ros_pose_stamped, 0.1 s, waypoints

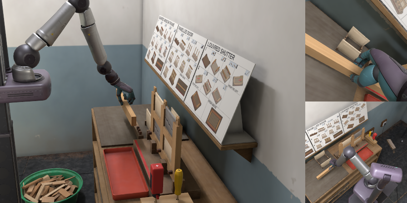R 540 100 953, -2 0 -100, 100 -4 -2, 20, tips 14 32 125, 22 66 125, 4 66 124, -10 40 66, -21 40 59. Camera 156 -1708 1653, 27 90 -35, 96 -28 3
pose: {position: {x: 0.5397, y: 0.1005, z: 0.9528}, orientation: {x: -0.722, y: -0.692, z: 0.008, w: 0.006}}
gripper: {position: 0.0196}
thumb: {thumb_x: 0.0142, thumb_y: 0.0316, thumb_z: 0.1246}
index: {index_x: 0.0224, index_y: 0.0660, index_z: 0.1248}
middle: {middle_x: 0.0037, middle_y: 0.0664, middle_z: 0.1242}
ring: {ring_x: -0.0097, ring_y: 0.0405, ring_z: 0.0659}
little: {little_x: -0.0211, little_y: 0.0395, little_z: 0.0593}

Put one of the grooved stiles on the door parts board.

pose: {position: {x: 0.5269, y: 0.1921, z: 0.8735}, orientation: {x: -0.727, y: -0.686, z: 0.000, w: -0.002}}
gripper: {position: 0.0051}
thumb: {thumb_x: 0.0145, thumb_y: 0.0436, thumb_z: 0.1213}
index: {index_x: 0.0219, index_y: 0.0602, index_z: 0.1234}
middle: {middle_x: 0.0040, middle_y: 0.0605, middle_z: 0.1221}
ring: {ring_x: -0.0098, ring_y: 0.0405, ring_z: 0.0654}
little: {little_x: -0.0209, little_y: 0.0396, little_z: 0.0593}
